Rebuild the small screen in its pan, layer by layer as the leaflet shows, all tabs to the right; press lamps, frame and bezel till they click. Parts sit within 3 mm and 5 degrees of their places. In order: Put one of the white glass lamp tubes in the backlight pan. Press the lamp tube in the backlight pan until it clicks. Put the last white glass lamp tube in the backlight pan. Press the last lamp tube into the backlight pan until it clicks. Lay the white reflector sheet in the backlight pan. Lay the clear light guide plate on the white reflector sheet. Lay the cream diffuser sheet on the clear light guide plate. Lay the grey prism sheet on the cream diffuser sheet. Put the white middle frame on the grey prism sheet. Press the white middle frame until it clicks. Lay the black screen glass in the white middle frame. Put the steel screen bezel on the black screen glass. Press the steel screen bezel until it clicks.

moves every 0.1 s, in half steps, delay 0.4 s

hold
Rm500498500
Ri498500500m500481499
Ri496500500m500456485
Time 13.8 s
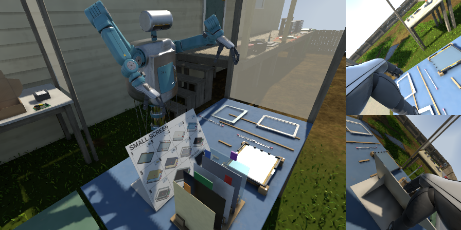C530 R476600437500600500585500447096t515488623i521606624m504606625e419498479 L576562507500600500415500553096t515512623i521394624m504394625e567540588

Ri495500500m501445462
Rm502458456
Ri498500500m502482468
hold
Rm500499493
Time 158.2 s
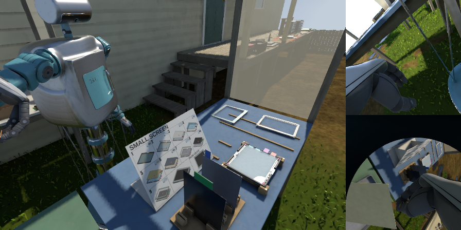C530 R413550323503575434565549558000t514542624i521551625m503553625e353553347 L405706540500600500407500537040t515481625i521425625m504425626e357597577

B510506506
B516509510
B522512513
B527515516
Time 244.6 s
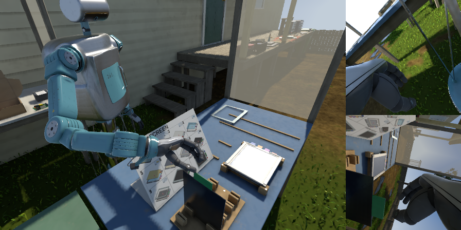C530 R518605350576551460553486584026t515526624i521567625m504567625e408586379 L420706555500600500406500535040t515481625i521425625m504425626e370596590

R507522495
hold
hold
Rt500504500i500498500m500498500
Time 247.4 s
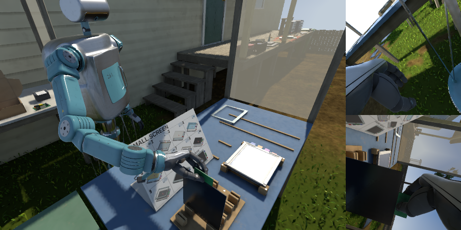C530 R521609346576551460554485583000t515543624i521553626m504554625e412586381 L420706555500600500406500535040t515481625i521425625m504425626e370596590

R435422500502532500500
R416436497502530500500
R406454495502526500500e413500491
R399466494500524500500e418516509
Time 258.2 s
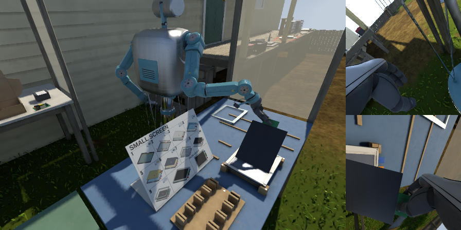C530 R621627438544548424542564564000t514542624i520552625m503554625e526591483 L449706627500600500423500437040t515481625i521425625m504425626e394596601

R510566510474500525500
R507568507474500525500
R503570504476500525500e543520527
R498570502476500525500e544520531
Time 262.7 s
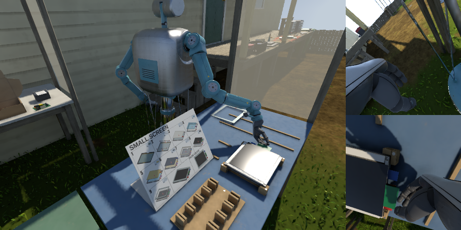C530 R627661443526520406499598521010t515535624i521559625m504559625e555599495 L449706627500600500423500437040t515481625i521425625m504425626e394596601

R515478514
R518458519e498502500
R515444518
R513442514
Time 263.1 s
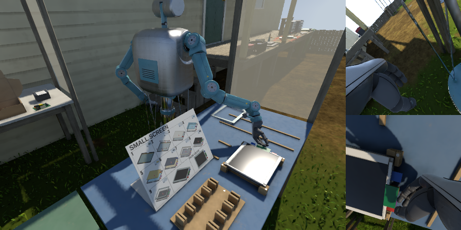C530 R626661442526520406499598521009t515535624i521558625m504559625e554599494 L449706627500600500423500437040t515481625i521425625m504425626e394596601

R512450510
R507470505
hold
hold
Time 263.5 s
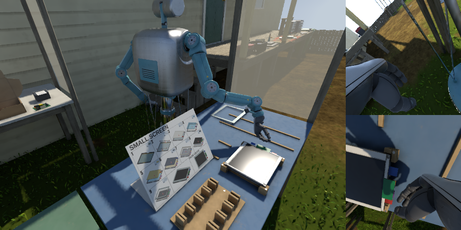C530 R630652446526521406499598521009t515535624i521558625m504559625e553599493 L449706627500600500423500437040t515481625i521425625m504425626e394596601

hold
Rt500499501i500503501m501499500
Rt500489503i499514503m501492493
Rt500473503i497531503m502483476
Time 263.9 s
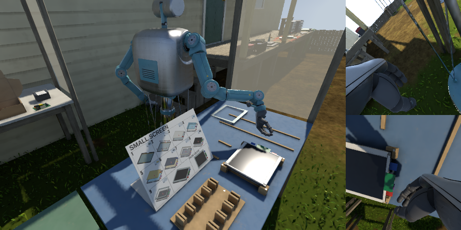C530 R631647447526520406499598521009t515535624i521558625m504559625e554598492 L449706627500600500423500437040t515481625i521425625m504425626e394596601

Rt500461499i496539498m502486461
Rt500464496i495532495m502494461
Rm501500476
Rm500500490
Rm500501495
Rm500501497
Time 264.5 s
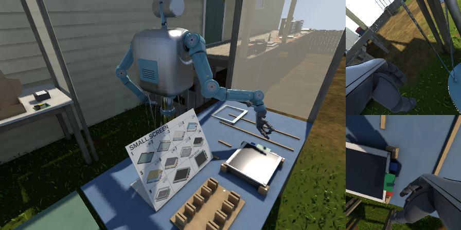C530 R631647447526520406499598521049t515504626i518593627m506542593e554598492 L449706627500600500423500437040t515481625i521425625m504425626e394596601

hold
hold
hold
hold
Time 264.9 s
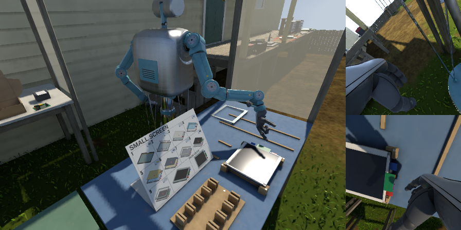C530 R631647447526520406499598521072t515488623i515605624m506544574e554598492 L449706627500600500423500437040t515481625i521425625m504425626e394596601

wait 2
B496506500
B491517500
B485529500
B479539501
B475547501
B473551501
B472553501
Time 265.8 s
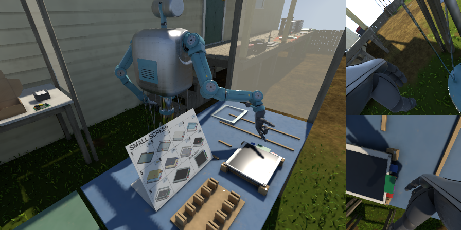C530 R626647447526521406498598521072t515488623i515605624m506544574e546598494 L444705628500600500423500437040t515481625i521425625m504425626e386596602

B472552501
B474548501
B478541501
B483532501
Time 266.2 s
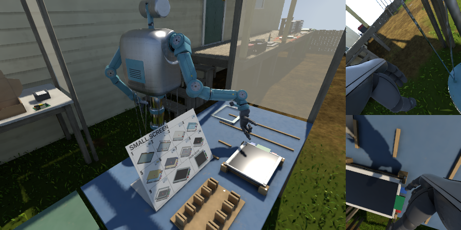C530 R602647452526520406499598521072t515488623i515605624m506544574e521598499 L420706632500600500423500436040t515481625i521425625m504425626e361596606

B489522500
B495510500
hold
hold
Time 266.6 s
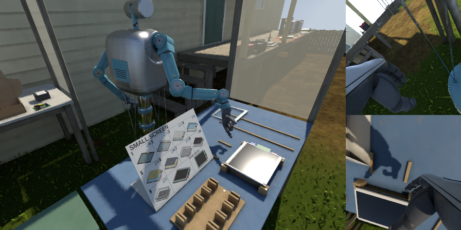C530 R579646457527520406499598521072t515488623i515605624m506544574e500598503 L396706636500600500423500436040t515481625i521425625m504425626e340596610

hold
hold
hold
hold
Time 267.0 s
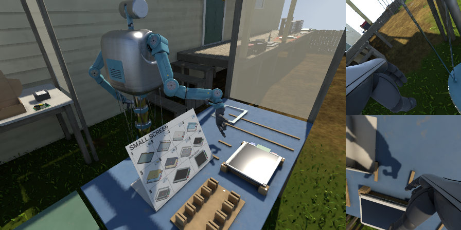C530 R575647458527520406499598521072t515488623i515605624m506544574e497598503 L392706637500600500423500436040t515481625i521425625m504425626e337596610

hold
hold
hold
hold
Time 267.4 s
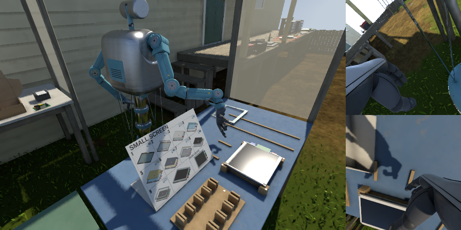C530 R575647458526520406499598521072t515488623i515605624m506544574e497598503 L392706637500600500423500436040t515481625i521425625m504425626e337596610

hold
hold
hold
R500500502t501502501i500498501
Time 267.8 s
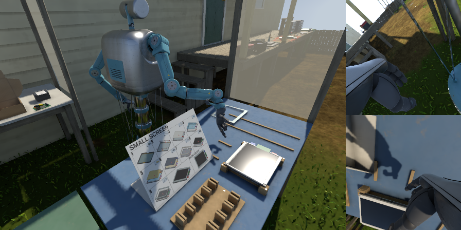C530 R575647458526520406499598521072t515488623i515605624m506544574e497598503 L392706637500600500423500436040t515481625i521425625m504425626e337596610

R503502516505508495500t501511502i500488502
R508504531510518488500t500516501i500483498
R510504543511524484500t500514499
R511506551513528481500t500510494i500490490
R512506553515528479500t500509488i501490484
R512506553516528479500t501510484i501489487
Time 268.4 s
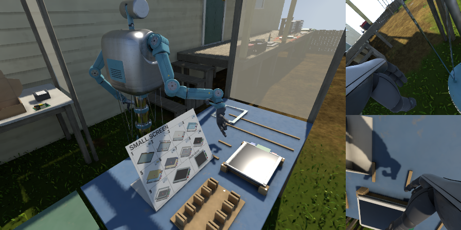C530 R575647461522523405504597524056t516497625i515593625m506544574e499599505 L392706637500600500423500436040t515481625i521425625m504425626e337596610

R512506553516530479500t501510487i501491492
R512506553515530479500t500506493i500497498
R511504551515530479500i500497500
R511504551515528479500t500503499i499500500
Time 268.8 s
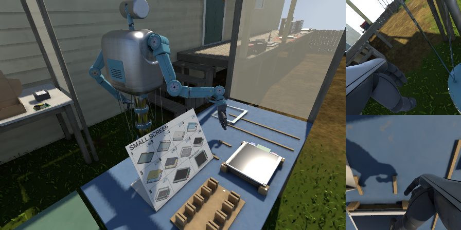C530 R577649472506531405524592532034t516512614i516578609m506544574e502603513 L392706637500600500423500436040t515481625i521425625m504425626e337596610

R512506553516528479500t500504499i500496499m500500499
R512506553516530479500t500502500i500499500m499500500
R511506551515530481500t500502500i500497500
R511506551515528481500t501506499i501494498m500500498
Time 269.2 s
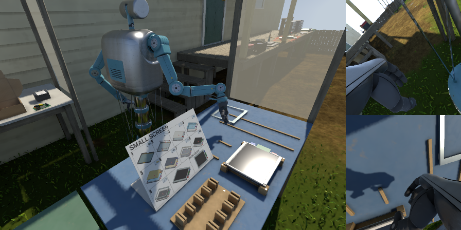C530 R579650483491542410545583534026t516518607i516573608m506544574e505606521 L392706637500600500423500436040t515481625i521425625m504425626e337596610

R511506551515528479500t500499500i500499500m501500500
R509504551516528479500t500499500i499503500
R509504551516528479500i499504501
R509506549515530479500m500500501e503508548
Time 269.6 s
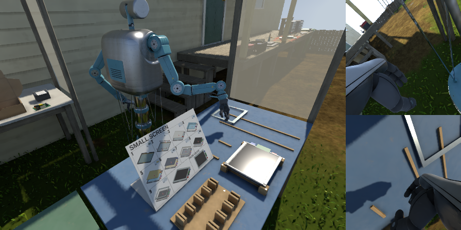C530 R581652495479554418563571531020t516522606i517570607m506544574e507608530 L392706637500600500423500436040t515481625i521425625m504425626e337596610

R509506549515530479500
R509506551515528479500
R509506549515528479500
R509506549515528479500
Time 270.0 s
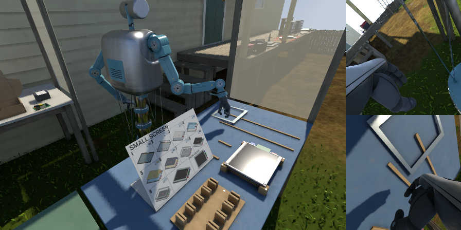C530 R583654506472567431580556523022t516521606i517572607m507544574e508609539 L392706637500600500423500436040t515481625i521425625m504425626e337596610

R509504549515528479500
R507506550517528481500
R507506552517528481500
R507506550515530479500
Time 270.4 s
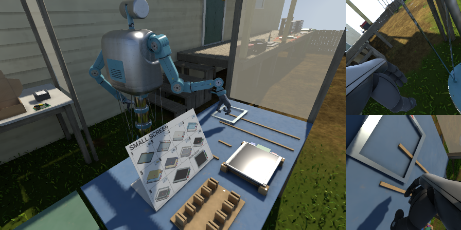C530 R585656519471579447592539508022t516521606i517572607m507544574e507610548 L392706637500600500423500436040t515481625i521425625m504425626e337596610

R507506550515530479500
R507506550515528479500
R507506550515528479500
R507506550516528479500
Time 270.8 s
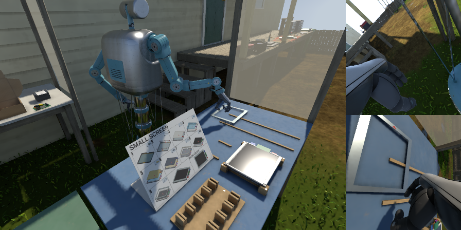C530 R586657529473588461596527493022t516521606i517572607m507544574e505611557 L392706637500600500423500436040t515481625i521425625m504425626e337596610

R507508550516528479500
R505508550515530479500e481500520
R505508552515530479500e480504502
R505508550515528479500e481506493
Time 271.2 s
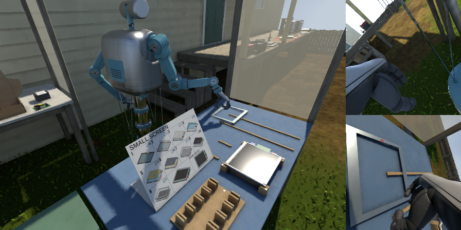C530 R588659540480595477596514475022t516521606i517572607m507544574e503610565 L392706637500600500423500436040t515481625i521425625m504425626e337596610

R505508550515528481500e483506495
R505508552516528479500e485506497
R505508552516530479500e487504496
R505508550515528479500e491504496
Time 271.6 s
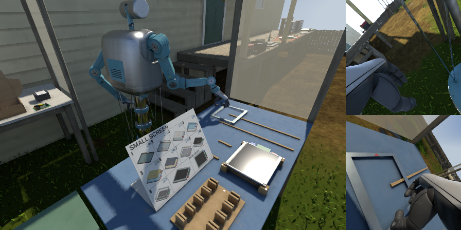C530 R590660552492599491590503456022t516521606i517572607m507544574e499610567 L392706637500600500423500436040t515481625i521425625m504425626e337596610

R503506542513524483500e495502495
R502506532512518488500e497502494
R503504518507510493500e499500496
R501502506
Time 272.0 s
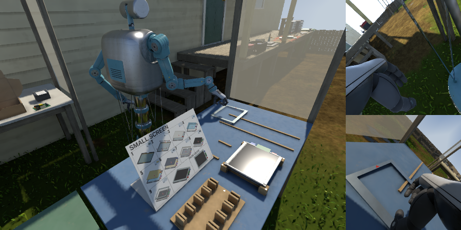C530 R591662563507600502578496438022t516521606i517572607m507544574e496611567 L392706637500600500423500436040t515481625i521425625m504425626e337596610

hold
R500498500500500500500
R500504498
R502528498e506504479
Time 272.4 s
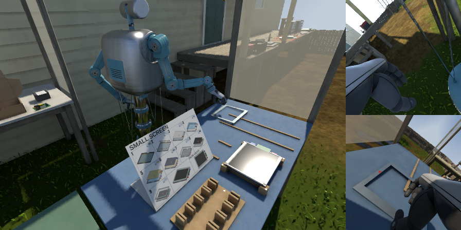C530 R592663568513599507572495431022t516521606i517572607m507544574e496611566 L392706637500600500423500436040t515481625i521425625m504425626e337596610

R502552498500502500500e515506461
R501554496e517504460
R501542496e517500469
R500534500e515498473
R500530500e514498477
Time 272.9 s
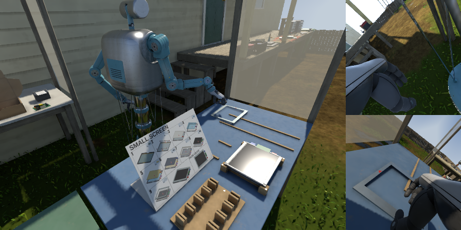C530 R592667567513599506572495431022t516521606i517572607m507544574e497612562 L392706637500600500423500436040t515481625i521425625m504425626e337597610

R500520500e508498486
hold
R500500500
hold
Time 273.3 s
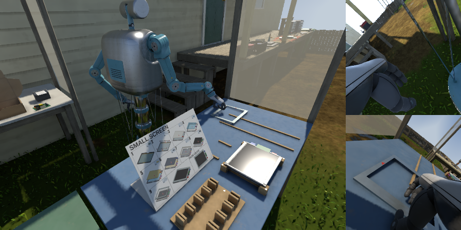C530 R592676567513599506571495430022t516521606i517572607m507544574e501612556 L392706637500600500423500436040t515481625i521425625m504425626e337596610

Rt500502500i500498500
Rt501505500i501495500
hold
Ri501495500
Rt500502500i500496500
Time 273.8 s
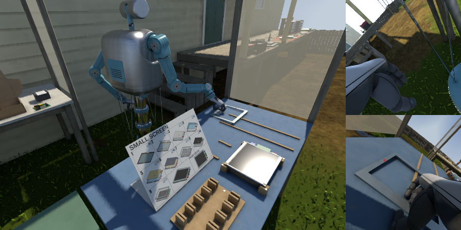C530 R592677567513599506571495430021t516521606i517572607m507544574e502612556 L392706637500600500423500436040t515481625i521425625m504425626e337596610

Rt500502500i500496500
Rt500502500i500496500
Rt500503500i500496500
Rt500504500i500496500
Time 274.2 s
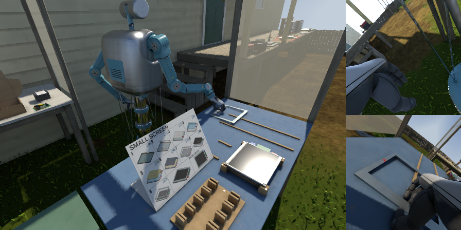C530 R592677567513599506571495430014t517526606i518566607m507544574e502612556 L392706637500600500423500436040t515481625i521425625m504425626e337596610

Rt500499500i500500501
Rt500501499i500498499m500500499
Rt501502498i501497498m500500497
hold
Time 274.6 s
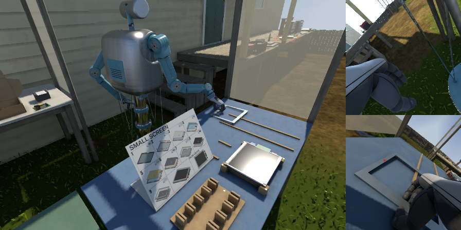C530 R592677567513599506571495430009t517529606i518562608m507544574e501612556 L392706637500600500423500436040t515481625i521425625m504425626e337596610

Rt501503499i501497499m500500497
Rt500503499m500500497
Rm500500497
Rm500500497
hold
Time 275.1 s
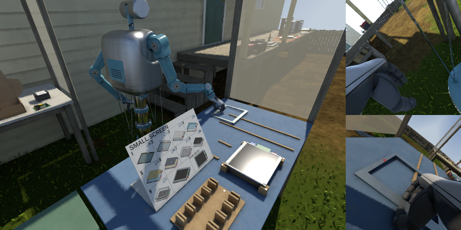C530 R592677567513599506571495430008t518529606i518562607m507544571e501612556 L392706637500600500423500436040t515481625i521425625m504425626e337596610

Ri500496499m500500497
R500498500
R500490500e502500487
R502478498m500501498e502502477
R502466498t500503498i501495498e503502471
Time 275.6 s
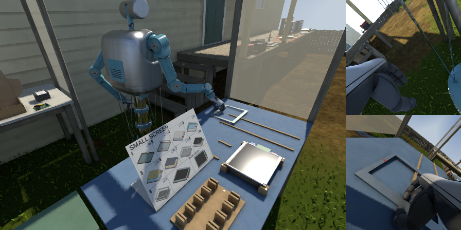C530 R592677567513599507571495430008t518530607i518562608m507544568e501612556 L392706637500600500423500436040t515481625i521425625m504425626e337596610

R500450500e506500464
R500438500e509496458
R500434498e506496466
R496438489500498500500
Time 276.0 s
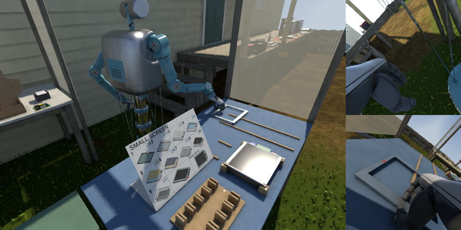C530 R592674567513599506571495430007t518531606i518562608m507544565e502612552 L392706637500600500423500436040t515481625i521425625m504425626e337597610

R489444461500496500500
R481452430500494502500e469504451
R478458411500492502500
R474462403500492500500
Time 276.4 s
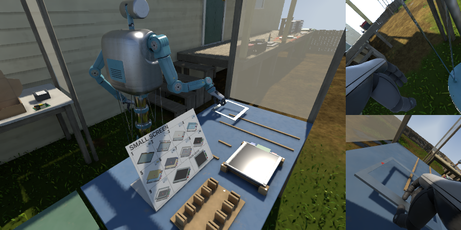C530 R592661566513599507572495430007t518532606i518562609m507545564e502612545 L392706637500600500423500436040t515481625i521425625m504425626e337596610

R474462403500492500500
R474462403500492500500
R474462403500490500500
R474462401500490502500e464472423
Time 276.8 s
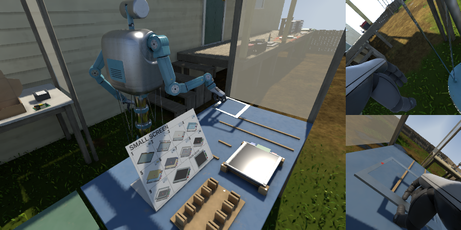C530 R588651551512599508575496434007t518532606i518562609m507545564e495612532 L392706637500600500423500436040t515481625i521425625m504425626e337596610

R474462401500492502500e466468425
R474462403500492500500e463466431
R472462403500492500500e462462438
R474462403500492500500
